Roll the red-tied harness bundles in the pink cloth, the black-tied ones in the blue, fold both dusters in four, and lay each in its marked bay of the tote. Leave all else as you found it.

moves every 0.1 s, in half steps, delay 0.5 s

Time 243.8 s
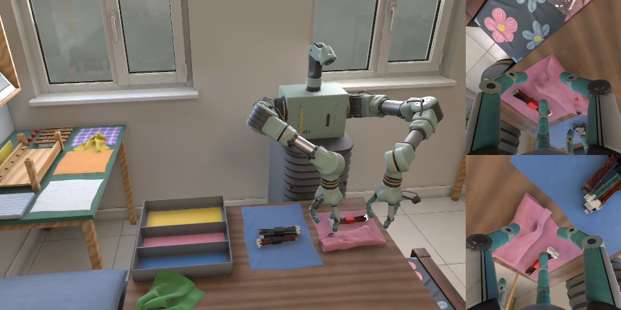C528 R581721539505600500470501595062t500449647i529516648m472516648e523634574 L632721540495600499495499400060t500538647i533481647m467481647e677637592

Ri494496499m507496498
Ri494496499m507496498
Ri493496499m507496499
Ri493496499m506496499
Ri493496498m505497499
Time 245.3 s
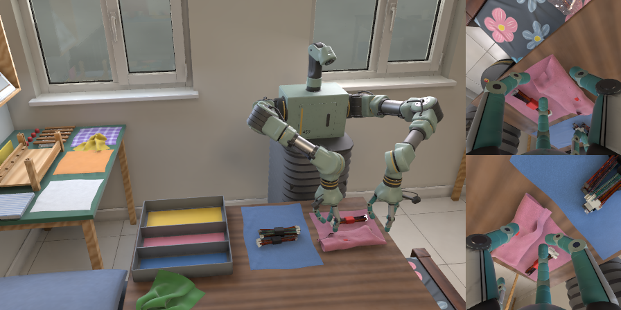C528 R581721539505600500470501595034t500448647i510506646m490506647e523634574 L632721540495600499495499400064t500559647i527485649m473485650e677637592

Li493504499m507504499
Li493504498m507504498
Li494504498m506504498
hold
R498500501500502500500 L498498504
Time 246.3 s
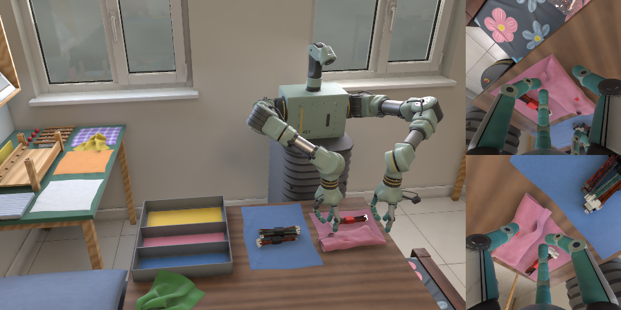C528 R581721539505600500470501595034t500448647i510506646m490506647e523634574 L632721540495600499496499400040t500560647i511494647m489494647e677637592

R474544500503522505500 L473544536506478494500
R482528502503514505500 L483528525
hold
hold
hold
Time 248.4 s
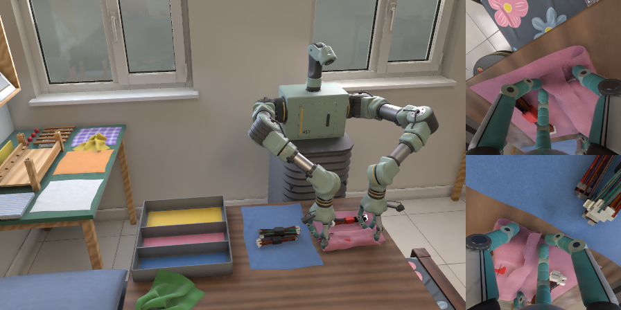C528 R576739539500600504492496600034t500448647i510506646m490506647e524645571 L625738550500600504512504401040t500560647i511494647m490494647e673645588

Lt500490501
Lt500489501
Lt500489500
Lt500489500
Lt500488499
Lt500489499
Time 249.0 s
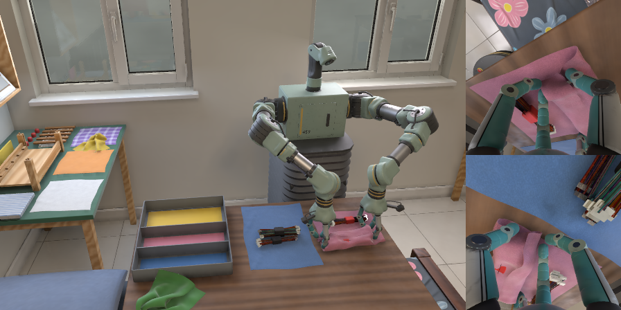C528 R576739539500600504492496600034t500448647i510506646m490506647e524645571 L625738549500600504512504401029t500544649i511494647m490494647e673645588

Lt500488499
Lt500489498
Lt500488498
Lt500488497
Lt500488497
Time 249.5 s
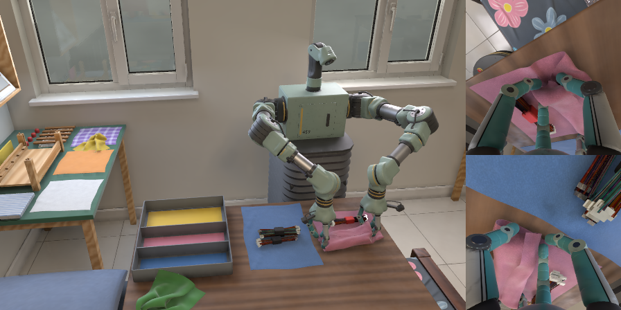C528 R576739539500600504492496600034t500448647i510506646m490506647e524645571 L625738549500600504512504401019t500529649i511494647m490494647e673645588

Lt500488496
hold
Rt500512500
Rt500505503
Rt500506503 Lt500497498
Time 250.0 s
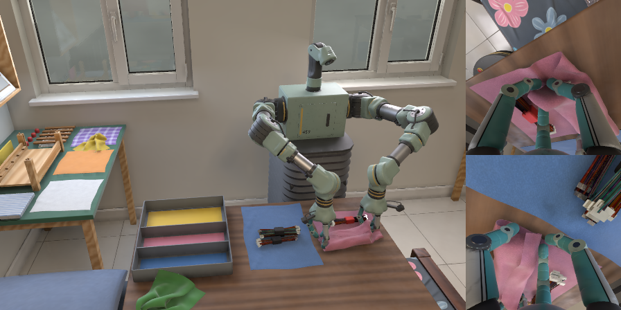C528 R576739539500600504492496600034t500448647i510506646m490506647e524645571 L625738550500600504513504401007t500511646i511494647m490494647e673645588

Rt500506502
Rt500509501
R499500503500500500500t500511500
Rt500511500
Rt500511499
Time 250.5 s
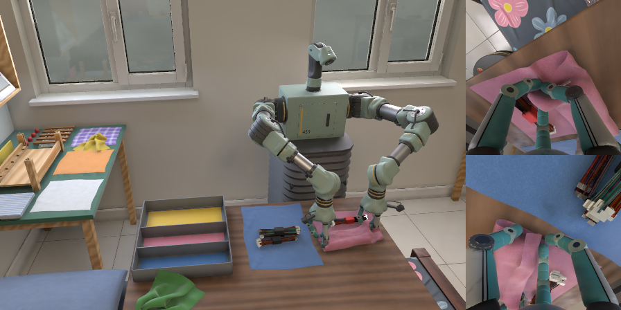C528 R576739539500600503492497600029t500455649i510506646m490506647e524645571 L625738550500600504512504401003t500503644i510494647m489492647e673645588

Rt500511499
Rt500511499
Rt500511499
Rt500511498
Rt500512497
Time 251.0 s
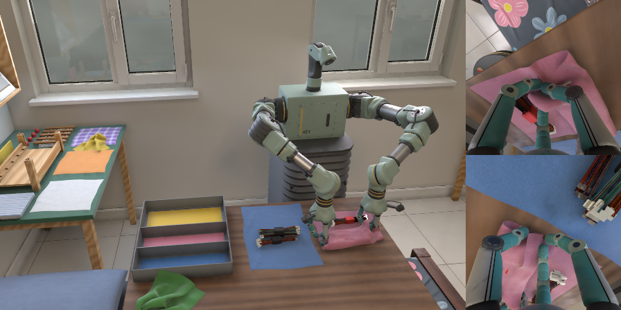C528 R576738539500600503492497600020t500469649i510506646m490506647e524645571 L625738550500600504512504401003t500503644i510494647m489492648e673645588

Rt500512496
Rt500511496
Rt500510496
hold
hold
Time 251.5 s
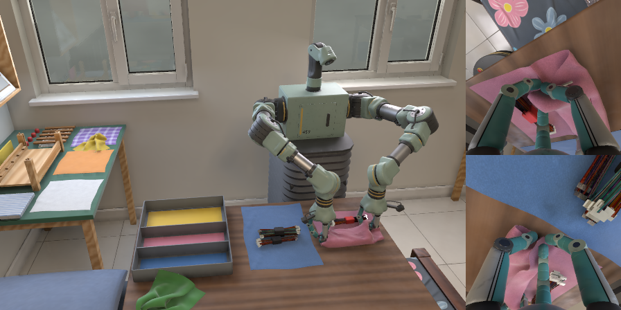C528 R576739539500600503492497600010t500483648i510506646m490506647e524645571 L625738550500600504512504401003t500503644i510494647m489492648e673645588

hold
hold
hold
hold
Rt500504498
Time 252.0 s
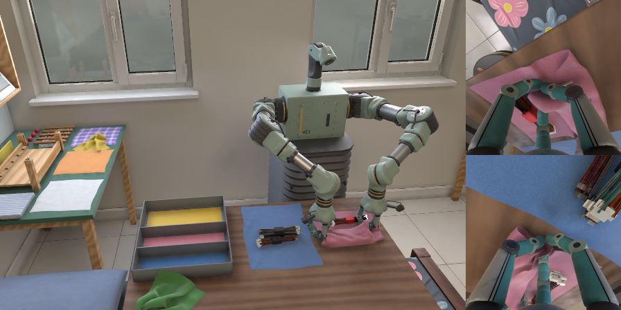C528 R576739539500600503492497600004t500495644i510508647m490507647e524645571 L625738550500600504512504401003t500503644i510494647m489492648e673645588

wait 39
R501490502 L498490501
R503480501 L497482499
R504466500 L496468498
R506458498 L495460496e489476502
R505458497 L497460495
R504464500 L497466495
R502474499 L499478498
L497486499
hold
L499496503
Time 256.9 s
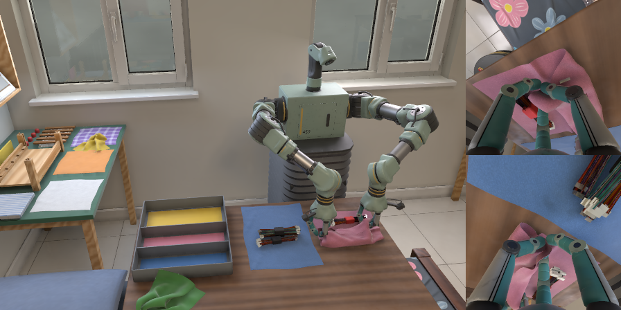C528 R577734538500600503492497600004t500495644i510508647m490507647e525642572 L625733549499600504513504401003t500503644i510494647m489492648e672642588

hold
hold
hold
hold
hold
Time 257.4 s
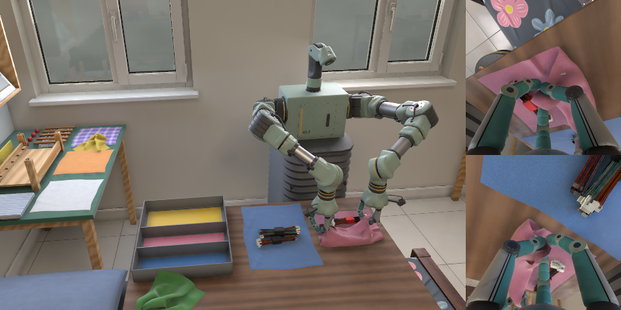C528 R577731538500600503492497600004t500495644i510508647m490507647e525640572 L624731548500600504512504401003t500503643i511494647m489492648e671640589

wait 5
R500488500497500499500 L501488497497500499500
R501478497494500499500e508484502 L502478492494500499500
R501464490492498498500e503476505 L505462482490500499500
R502454485490498499500 L505454475487500499500
R504452476487496499500 L507452467487500499500
R502456470486496500500 L508456461486500497500
R504462462486496500500 L510462456486500497500
R504468457486498500500 L511468450485500498500
R505472452485498498500 L510474446485500498500
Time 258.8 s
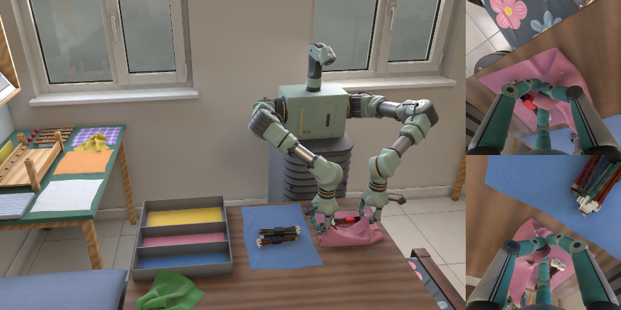C528 R577727537501600500492500600004t500495644i510508647m490507647e525637573 L625727546500600500512500401003t500503643i511494647m489492648e672637590

R504478447485498498500 L512480440485500498500
R503484446485498498500 L512486440485500498500
R502492444485498498500 L510494441485500498500
R503502446485498498500 L510502441485500498500
R503510446485498498500 L510508441485500498500
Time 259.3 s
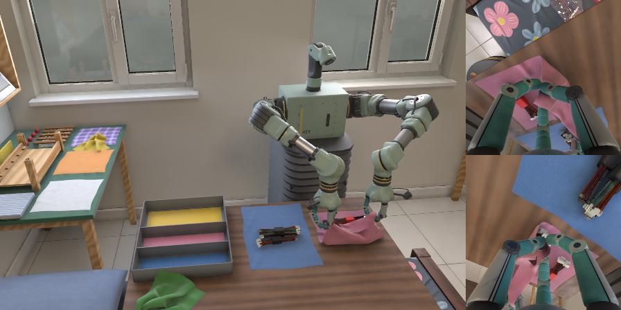C528 R578721530501600492490508599004t500495644i510508647m490507647e526633574 L627720538501600492513492401003t500503643i511494647m489492648e671634590

R504516447485498498500 L510514441485500498500
R502520447485498498500 L508520442485500498500
R503524448485498498500 L508524445485500498500
R502528451485500498500 L508528450485500498500
R501532454486500500500 L508532452486500500500
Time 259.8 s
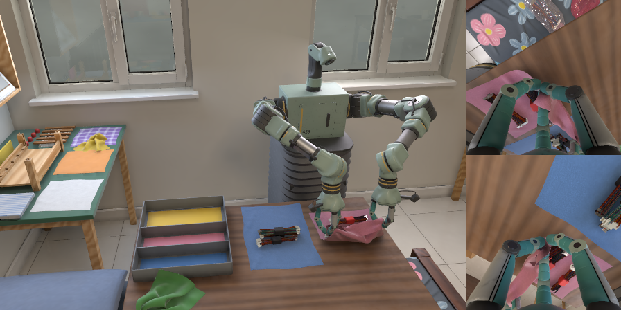C528 R579719519502598482489518598004t500495644i510508647m489508647e528636573 L629719525503598482512482402003t500503643i511494647m489492648e668637588

R501536457487500499500 L507536455487500499500
R500540460487500499500 L506540458487500499500
R501544461489500498500 L507544462489500498500
R501540468490500499500 L507540470490500499500
R502534477493500500500 L505534478
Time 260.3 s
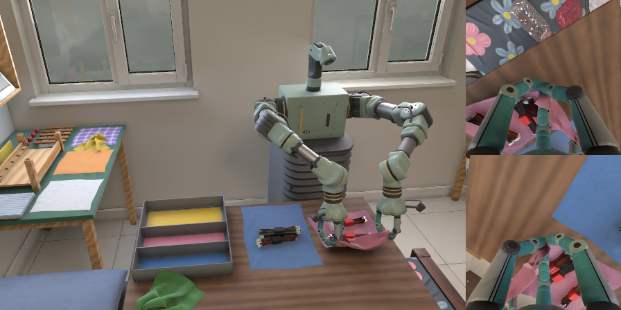C528 R580724508504596473488527595004t500495644i510508647m489508647e531642571 L631723514504596473512473405003t500503643i511494647m489492648e665643586

R501520487 L504520488
L502510496497500499500
hold
L499498503
hold
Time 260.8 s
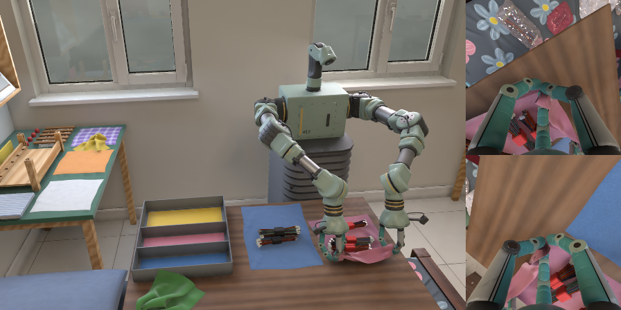C528 R580733499505594466488534593004t500495644i510508647m489508647e535651570 L632732505504594466512466407003t500503643i511494647m489492648e662652584

hold
hold
hold
hold
hold
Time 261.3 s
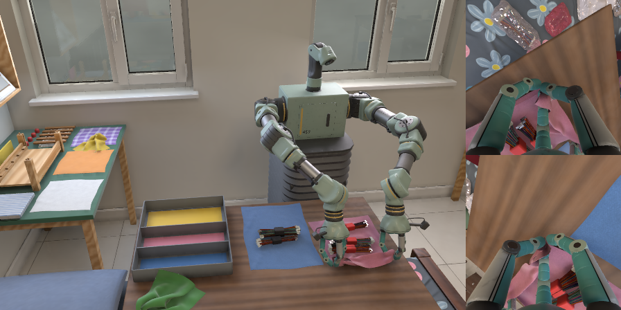C528 R580734498504594465488535593004t500495644i510508647m489508647e535652570 L632734504505594465512465407003t500503643i511494647m489492648e661653584

R498500504503500501500 L500500504503500501500
R498504504507500500500 L502504503506500501500
R497508502510500501500 L502510503510500501500
R497510502510500501500 L504512502510500501500
R497508502
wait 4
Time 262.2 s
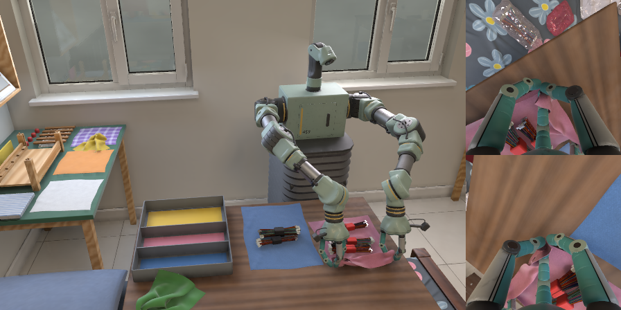C528 R580736498504595469488531594004t500495644i510508647m489508647e537654570 L633736504504595470512469406003t500503643i511494647m489492648e659655583

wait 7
Rt500483503i507502500m493502499 Lt500518504i506497500m495498499
Rt500473502i516507499m484507499 Lt500531503i513493500m486493498
Rt500471501i519509499m482509499 Lt500527502i515491500m482491498
Rt500485500i512507500m488507500 Lt500515500m488493500
Rt500497500i505503500m495503500 Lt500503500m495497501
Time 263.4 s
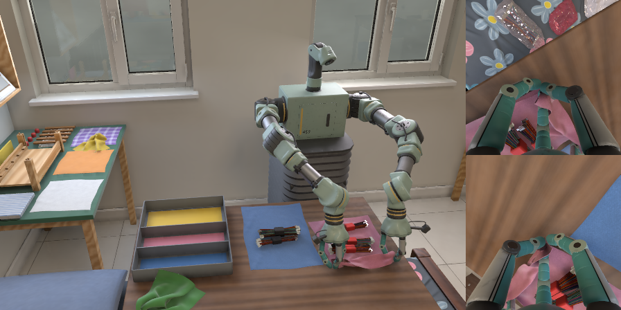C528 R580736498504595470488530595004t500495644i510508647m489508647e538655570 L633736504504595470512470405003t500503643i511494647m489492648e659656583

Ri500500501
Rm501500500 Lt500499500
Rt500501500 Lt500499500
hold
hold
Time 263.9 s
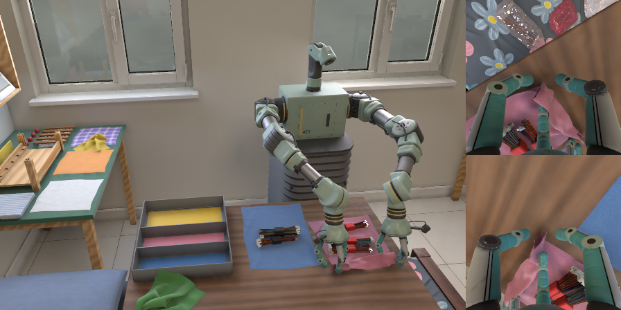C528 R580736498504595470488530595047t500468646i527515646m473515646e538655570 L633736504504595470512470405046t500532647i526485647m473484646e659656583

R499488503t500492500i507504499m493504500 L500490504t500508500i508496500m493496500
R499480503 L502480503
R498462501 L504462502
R495450503503500501500i503502500 L505448504503500501500m497498500
R487434513507500500500 L505432516506500501500
R479422530513500501500 L504422533511500502500
R469420555517500501500 L501420561515500502500
R464426580521500503500 L497426585521500503500
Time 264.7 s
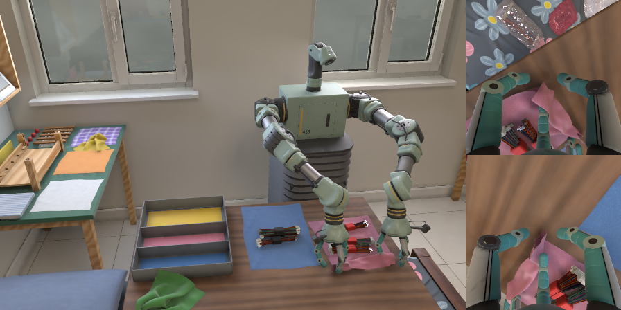C528 R580734498504595470488530595059t500462646i533518646m468519646e537654570 L633734504504595470512470405060t500538647i533481647m468481647e659655583

R463444598524500504500 L494444601525500503500
R465460608527500504500 L489460609528500503500
R468476613528500503500 L488476615528500503500
R471484614528500503500 L486484616528500503500
R479490604524500504500 L489490605525500503500
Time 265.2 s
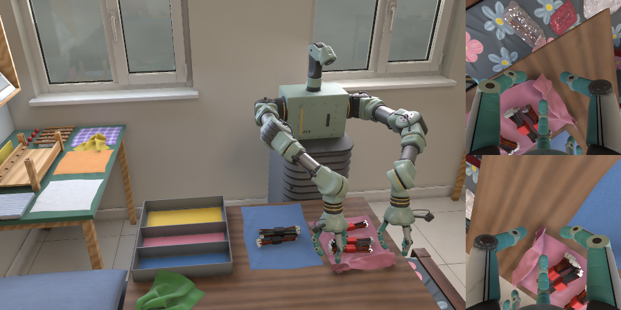C528 R577722502503597476488524596061t500461646i534519646m467519646e532643571 L634722509503597476512475404062t500539647i534481647m467481647e664644586

R484492586518500503500 L490492587520500501500
R492496558513500501500 L495494558513500501500
R494498532
L499498513
hold
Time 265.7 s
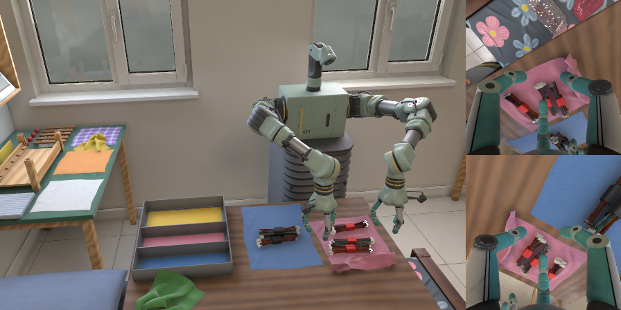C528 R570716525501600494487506599061t500461646i534519646m467519646e520633575 L631716532501600494512494401062t500539647i534481647m467481647e671635590

hold
R497496509500508500500e503498501 L488502500t500504500i503498500m496498500
R490496518500518500500e495494503 L473506496500502500500t500512500i510494500m489494500
R483498530500530500500e484488508 L456514490500504500500t500520500i517490500m482490500
R477498538500540500500 L441518486500506500500t500524500i522487500m478487500
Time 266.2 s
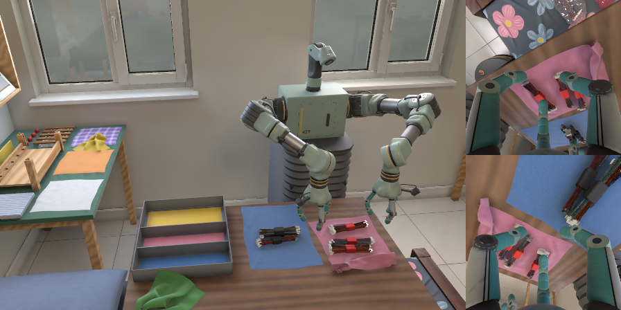C528 R568716532500600500487500599061t500461646i534519646m467519646e518632576 L631716539500600500512500401062t500539647i534481647m467481647e673634591

R474498545500548500500 L434522483500506500500t500518500
R474498548500552500500e460498511 L433522484500506500500
R474498548500552500500e454508510 L435522484500506500500
R474498548500552500500 L441522486500506500500
R475498547500552500500 L446520487498506501500
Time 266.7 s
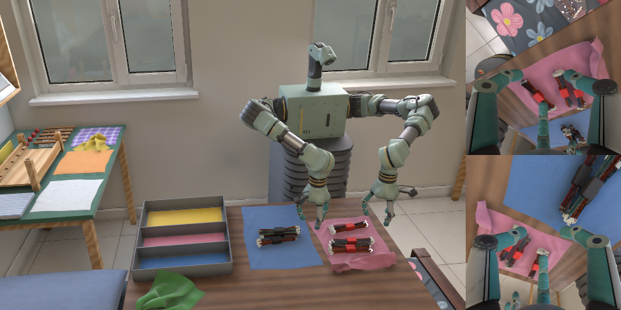C528 R567716535500600500500500600061t500461646i534519646m467519646e515630577 L626717538500600500511500401098t500558647i549472647m451472647e669635589

R477496546500554500500 L454520487498506501500
R479498545500554500500 L460518490
R478498543500554500500 L466516491498504501500
R479500542500552500500 L470516493500504500500
R478502540502552499500 L472514494
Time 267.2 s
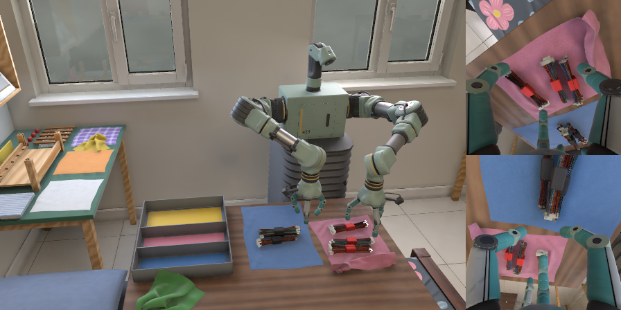C528 R561716544500600500534500594061t500461646i534519646m467519646e506629580 L613722534500600501507501400119t500567647i559466647m442466647e657640585

R480504539503552501500 L475514495
R480504539503554501500 L480514494500502500500
R482506538501554502500 L483512496
R483506537500552500500 L486510497498502501500
R487506532500544500500 L492508498
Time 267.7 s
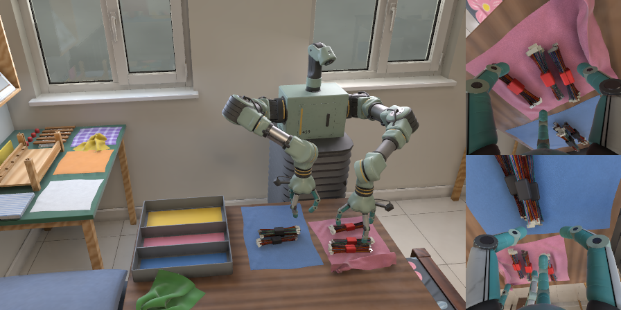C528 R557716551500600499562500579061t500461646i534519646m467519646e500628583 L607726532500600500504500400119t500567647i559466647m442466647e650645583

R490504525500534500500 L496506500498502501500
R495502515500522500500
R498500508
hold
hold
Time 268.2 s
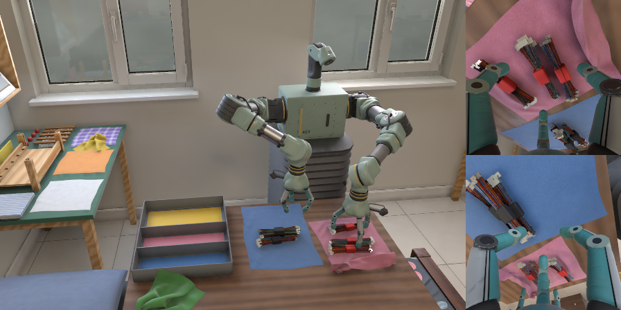C528 R553718558500600500585500552061t500461646i534519646m467519646e494628585 L602729531500600500503500400119t500567647i559466647m442466647e646647582

hold
hold
hold
L504496502
R504498502
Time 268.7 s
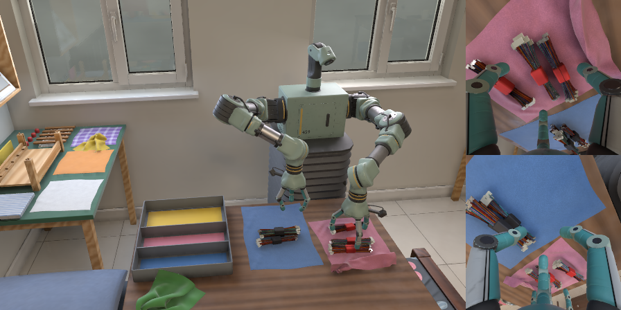C528 R552718560500600500591500541061t500461646i534519646m467519646e493629585 L602729531500600500502500400119t500567647i559466647m442466647e646648582

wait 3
R501496502
hold
L502500503
L502506503
L502516503
L503530501
L503540501
L503542501
L501536502
L501522502
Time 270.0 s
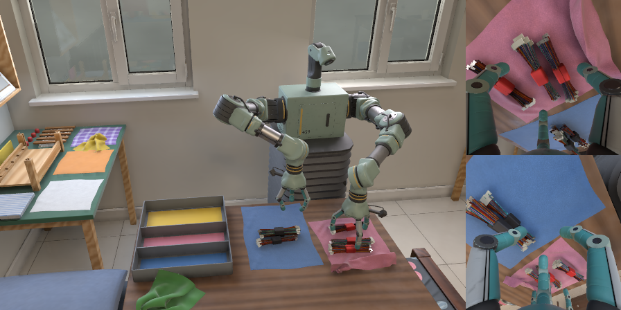C528 R552718560500600500591500541061t500461646i534519646m467519646e493629585 L602731531500600500502500400119t500567647i559466647m442466647e646649582

hold
hold
hold
hold
Lt500491500i494504500m506504500
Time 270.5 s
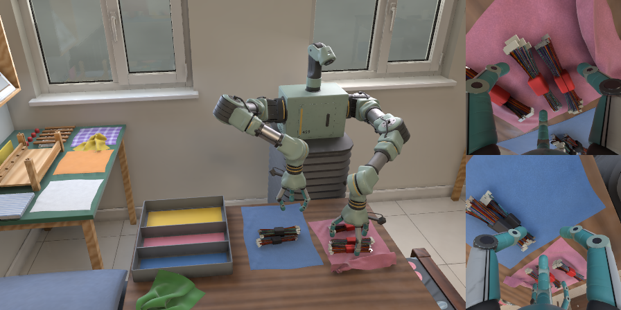C528 R552718560500600500591500541061t500461646i534519646m467519646e493629585 L602738530500600500502500400119t500567647i559466647m442466647e645654581

Lt500487500i491505500m509506500
Li491505500m509506500
Li490505500m509505500
Lt500497500i490505500m510505500
Lt500497500i490506500m510505500
Lt500495500i496503500m504502500
Lt500493500i496503500m504503500
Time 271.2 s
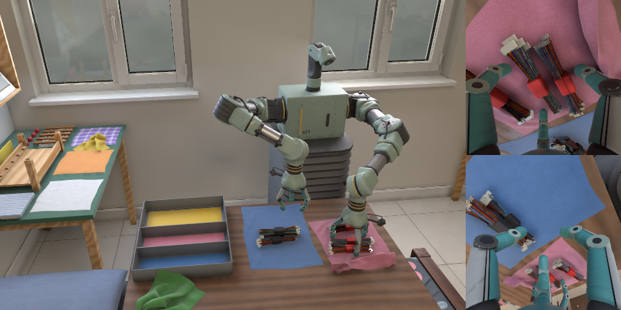C528 R552718560500600500591500541061t500461646i534519646m467519646e493629585 L602738530500600500502500400100t500556647i551471647m449471647e645654581

Lt500503500i499501500m502501500
Lt500499500i492505499m508505499
Lt500498500i492505499
Lm506504499
Lt500495499
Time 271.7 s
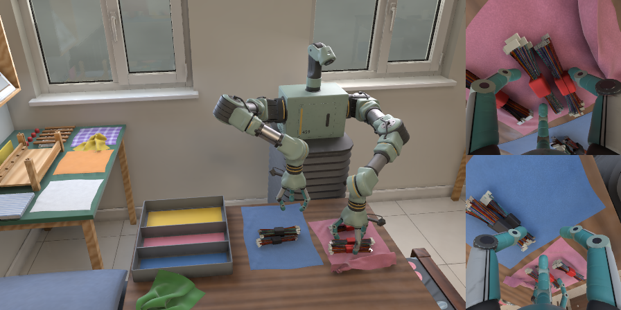C528 R552718560500600500591500541061t500461646i534519646m467519646e493629585 L602738530500600500502500400082t500551647i541476647m459476647e645654581

Li506497500m495497500
Lt500496500
Lt500496500i508496501m494497501
Li504498500
Li501500500m499500500
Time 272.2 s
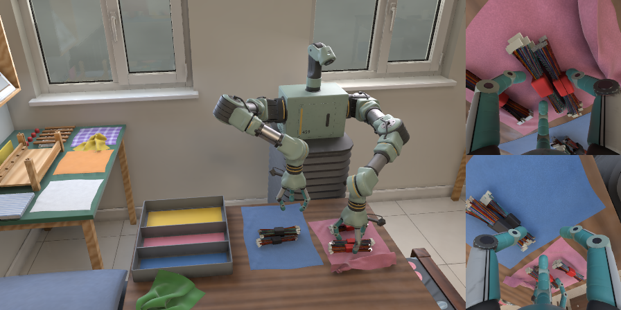C528 R552718560500600500591500541061t500461646i534519646m467519646e493629585 L602738530500600500502500400068t500548647i534480646m466481646e645654581

Lt500498500i499501500
Li498501500
hold
L503496505500498500500i498502500
L506496506500496500500
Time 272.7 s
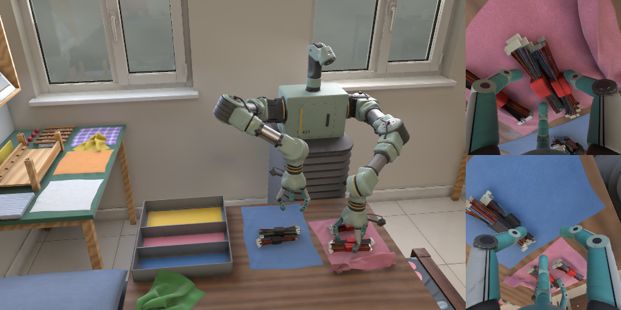C528 R552718560500600500591500541061t500461646i534519646m467519646e493629585 L602738530500600500502500400075t500545647i540476647m461477646e645654581

L510496505500494500500
L513496506500492500500
L516496506500490500500
L519496507500488500500
L516496506500490500500i499502500
L513496506500492500500m500501501
L508496505t500499500
Lt500499499m501502500
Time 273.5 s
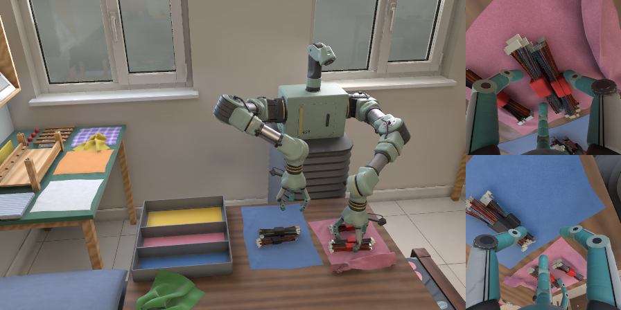C528 R552718560500600500591499541061t500461646i534519646m467519646e493629585 L603738531500600500505500400074t500545647i539477647m461477646e646654581

hold
hold
hold
Lt500503500i503499499m496498500
Lt500507500i507497499m492496500
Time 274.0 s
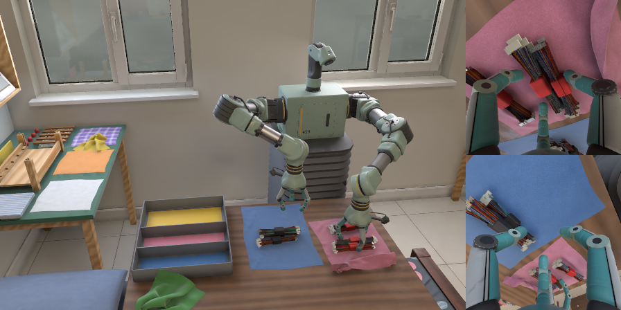C528 R552718560500600500591500541061t500461646i534519646m467519646e493629585 L606738531500600500511500401074t500545647i539477647m461477647e649653582

Lt500508500i508497499m492496500
Lt500505500i505497500m496497500
Lt500501501i501498501
hold
Lt500499500
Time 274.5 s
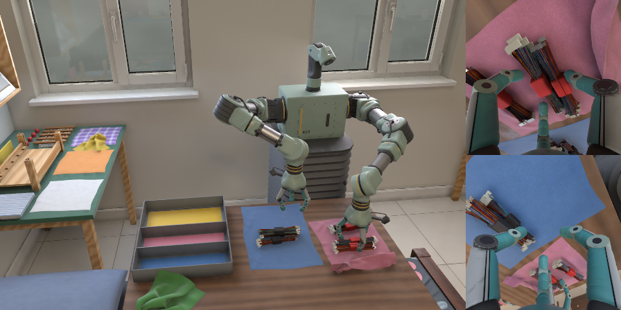C528 R552718560500600500591500541061t500461646i534519646m467519646e493629585 L606738531500600500511500401079t500548646i541477646m459477647e649653582

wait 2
L502488503t500495500i496503500m504502500
L502476503
L503462505500498500500t500495500m504502500
L503452512500496500500t500496500i496502500m504503500e503464505
L509450544500492500500i495503499m505503499
L514456581500488500500i498501500m502502500
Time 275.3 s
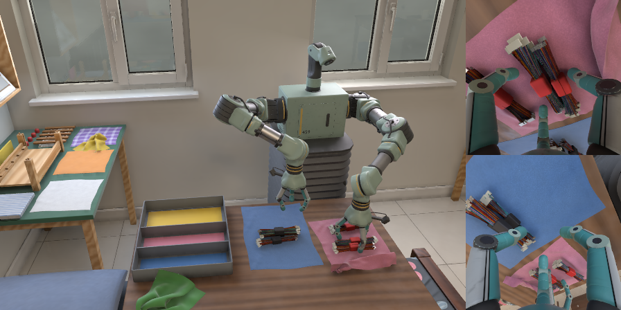C528 R552718560500600500591500541061t500461646i534519646m467519646e493629585 L606738531500600500511500401085t500550647i543475647m456474647e649653582

L517474615500484500500
L514494629500484500500
L508512609500486500500
L504524573500490500500
L502532539
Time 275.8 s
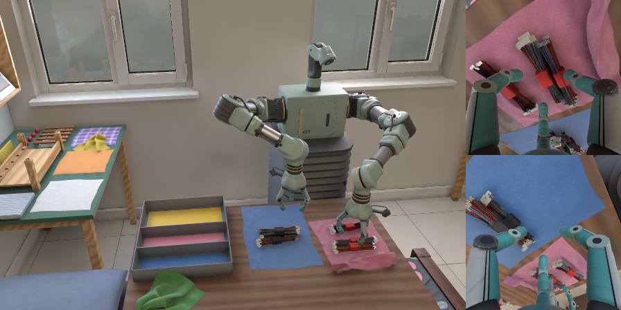C528 R552718560501600500591499541061t500461646i534519646m467519646e493629585 L607730536500600500514500401073t500545647i538478646m461478646e652645583

L500538519
L501536509
L500530504
L501520502
hold
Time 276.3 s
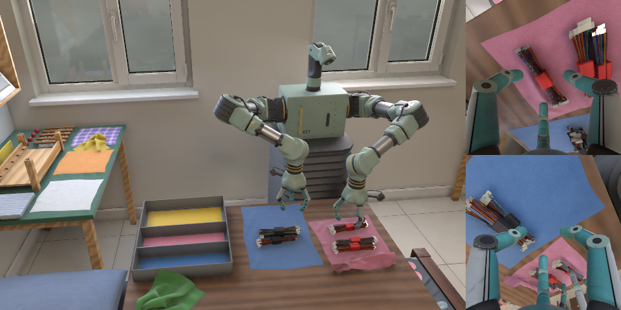C528 R552718560500600500591500541061t500461646i534519646m467519646e493629585 L608733554500600500523499403074t500545647i539477647m461478647e662640586

hold
hold
hold
Lt500495500i495503500m505502500
hold
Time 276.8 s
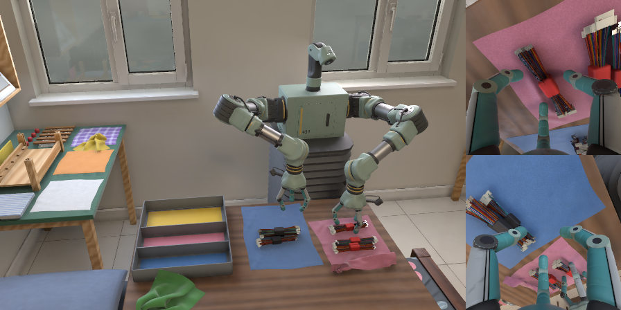C528 R552718560500600500591500541061t500461646i534519646m467519646e493629585 L608738555500600500523500403074t500545647i539477647m461478647e661644585

Lt500495500
Lt500495500i495503500m505503500
Lt500495500i495503500
Lt500495500i495503500m505503500
Lt500495500i495503500m505503500
Lt500495500i495503500m505503500
Lt500495500i495503500m505503500
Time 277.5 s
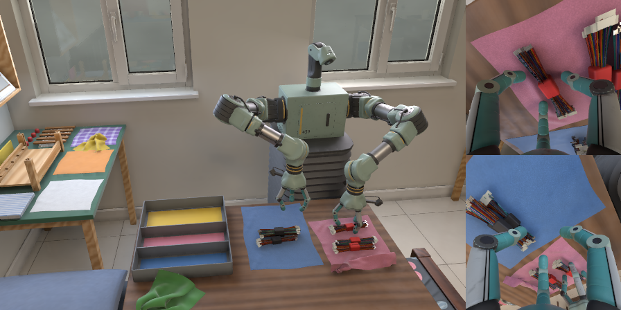C528 R552718560500600500591500541061t500461646i534519646m467519646e493629585 L608738555500600500523500403063t500539647i534480647m466480647e661644585

Lt500495500i495503500m505503500
Lt500495500i495503500m505503500
Lt500495500i495503500m505503500
Lt500495500i495503500m505503500
Lt500495500i495503500m505503500
